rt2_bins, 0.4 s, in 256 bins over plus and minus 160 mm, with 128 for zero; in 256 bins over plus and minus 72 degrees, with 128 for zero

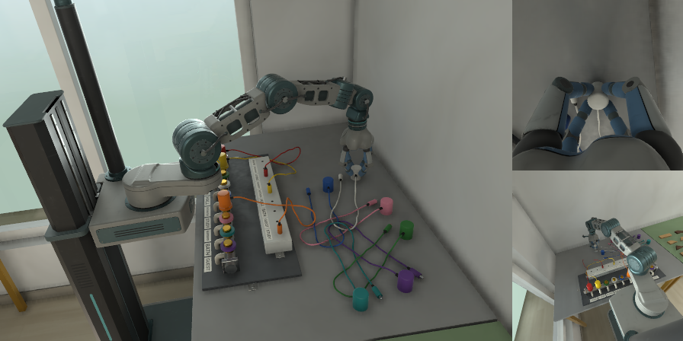R 733 107 28, 1 0 -100, 37 -93 0, 28, tips 0 -22 157, 23 0 157, 0 25 157, -24 0 157. Base. Camera 291 -1046 782, 7 85 -52, 98 -14 -10

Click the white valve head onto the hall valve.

0 121 128 168 128 128 131 234 128 128 128 128 128 128 128 128 128 128 128 128 128 128 128
